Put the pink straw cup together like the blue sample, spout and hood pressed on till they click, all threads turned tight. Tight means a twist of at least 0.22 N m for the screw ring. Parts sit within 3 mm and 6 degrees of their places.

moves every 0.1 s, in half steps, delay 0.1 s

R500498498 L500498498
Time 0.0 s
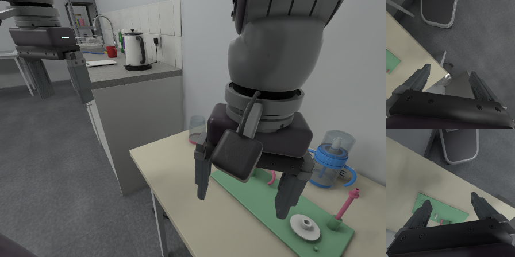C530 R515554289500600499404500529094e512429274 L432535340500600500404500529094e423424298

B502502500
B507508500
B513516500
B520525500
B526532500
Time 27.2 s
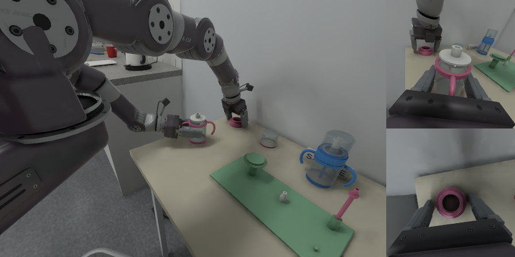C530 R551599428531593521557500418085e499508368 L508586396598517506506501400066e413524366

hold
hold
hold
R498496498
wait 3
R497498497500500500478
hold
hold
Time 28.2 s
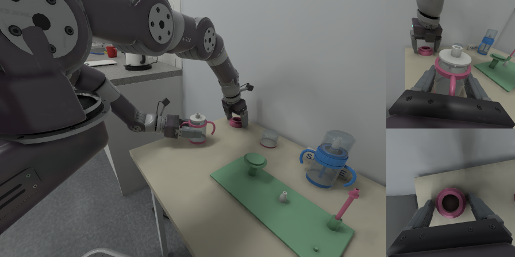C530 R551599428531593521557500418070e499508368 L508586396598517506506501400066e413524366

hold
R495484497
R489460493500498500493
R477440485500496500504
R457430470500494500500
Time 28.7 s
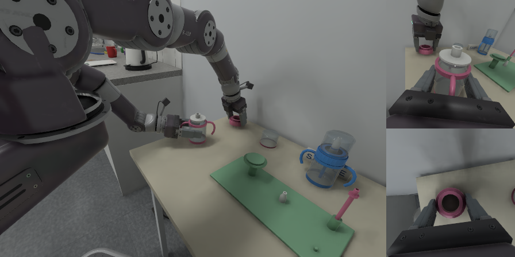C530 R550596428531593522558500418068e499502368 L508586396598517506506501400066e413524366

R442430458500492500500
R433434452498492502500
R429442449498492502500
R427448449498490502500
R425450449498490502500
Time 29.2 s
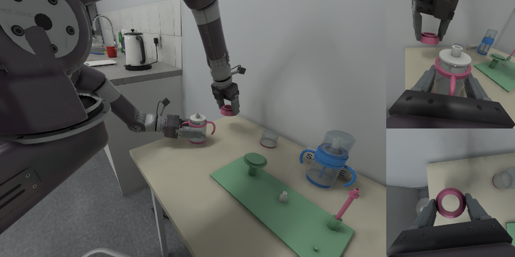C530 R536578417530592524563500423068e493472364 L508586396598517506506501400066e413525366

R422454446498490500500
R420460443500490500500
R418464443500492502500
R420478443498492502500
R425494449498492502500
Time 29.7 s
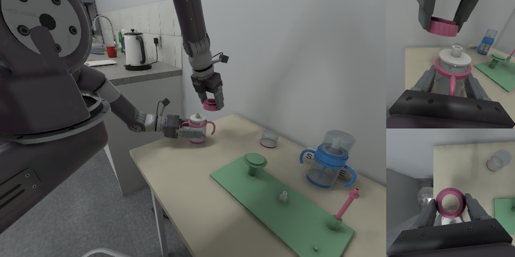C530 R516566403527592527570500429068e481455353 L508586396598517506506501400066e413525366

R443514461
R468534479500498500500
R488534491500498500500
hold
R497502497
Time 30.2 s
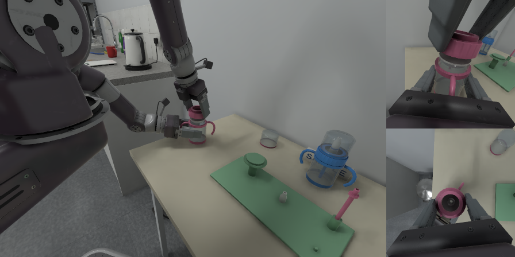C530 R504571395526593527573500432068e473458345 L508586396598517506506501400066e413524366

hold
hold
R498498500500500502500
R498500500497500503500
R498504498497500503500
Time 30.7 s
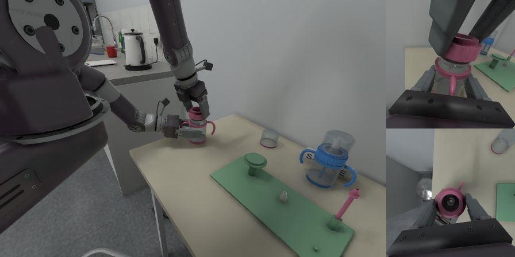C530 R504571395525593527573500432068e474458346 L508586396598517506506501400066e413525366

R498506498
R498506500
R498506500500500500500
R497506497
R498506498
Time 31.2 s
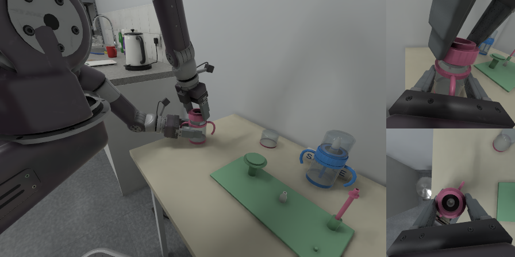C530 R504573395523594526573501432068e475459348 L508586396598517506506501400066e413525366

R498506500
R498508500
R496504499
hold
hold
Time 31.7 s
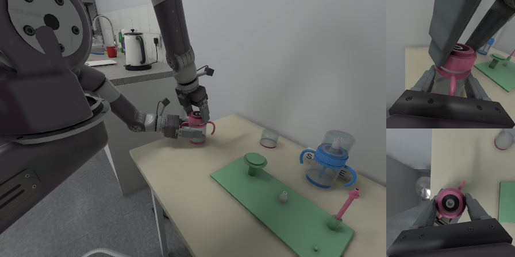C530 R504576395524594526573500432068e475461348 L508586396598517506506501400066e413524366

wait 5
R498498498500500500517
hold
hold
hold
R498494500500502502500
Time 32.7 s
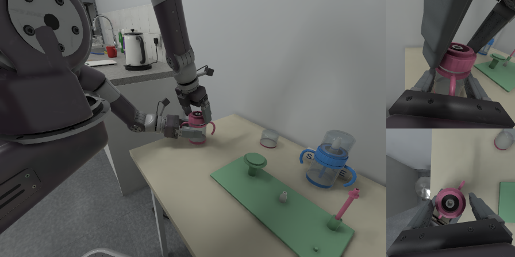C530 R504575395524594526573500432085e475461348 L508586396598517506506501400066e413525366

R498482500497514505500
R498472498492528508500
R499480496486548515500
R499492496485562523500e525490543
R498502498487568530500
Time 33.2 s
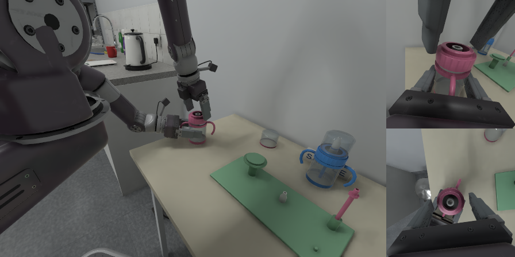C530 R504571394521597515557501418085e478454355 L508586396598517506506501400066e413525366

R494506501491568531500
R494516501494556525500
R494520501498540518500
R496512499500522510500
hold
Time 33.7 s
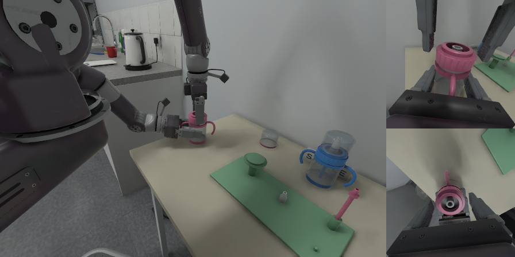C530 R504575394501600500505500400085e485459360 L508586396598517506506501400066e413524366

hold
hold
R498498500500500498478
hold
R496498499500500500500
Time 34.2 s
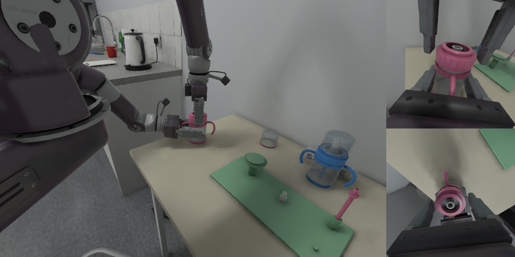C530 R504576394500600500502500400068e485459360 L508586396598517506506501400066e413525366

hold
R498500498500500500493
R498500498500500500504
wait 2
R496500499500518500500
R496500499500550500500
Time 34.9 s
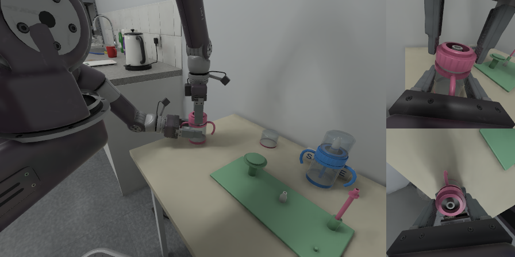C530 R504576394500600500502500400068e485459360 L508586396598517506506501400066e413525366

R496500499500578500500
R498500500500596500500
R498500500502606502500
R498500500502608502500
R498498500502606500500
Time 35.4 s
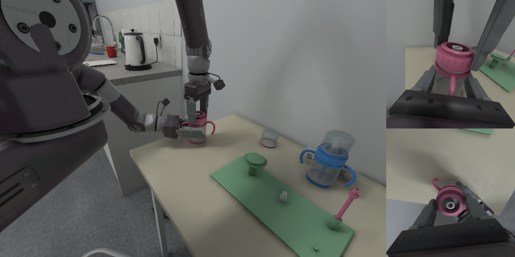C530 R504576394500600500434500424068e485460360 L508586396598517506506501400066e413525366

R498498500500606500500
R498498500502606500500
R498500500502606500500
R498498500502606502500
R498498500502606500500
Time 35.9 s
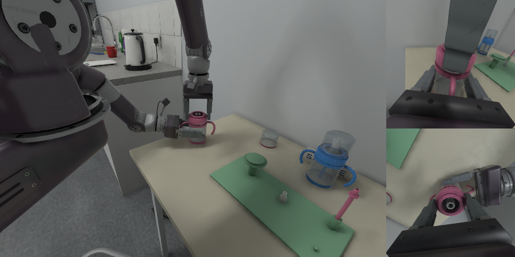C530 R504576394500600500401500515068e485460360 L508586396598517506506501400066e413525366

R498498500502606500500
R498498500502606500500
R498500500502606502500
R498500500502606500500
R498500500502608500500
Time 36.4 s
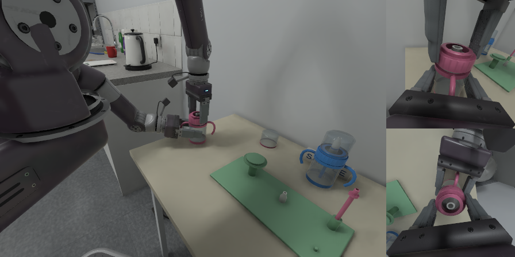C530 R504576394500600499460501592068e485460361 L508586396598517506506501400066e413524366

R498500500502606500500
R498500500504606501500
R498500500504606501500
R498500500502606500500
R498500500502608498500
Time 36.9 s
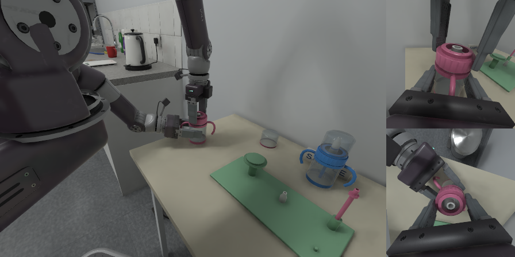C530 R503576394499600499557501582068e485460360 L508586396598517506506501400066e413525366

R498500498502606498500
R498498498502606498500
R498500498502600500500
R498500500500590500500
R498500498500564498500
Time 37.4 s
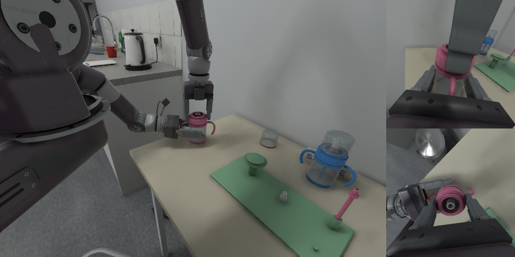C530 R504576394499600500600501497068e485460360 L508586396598517506506501400066e413525366

R498500498500528498500
hold
hold
R498498498498500498512
hold
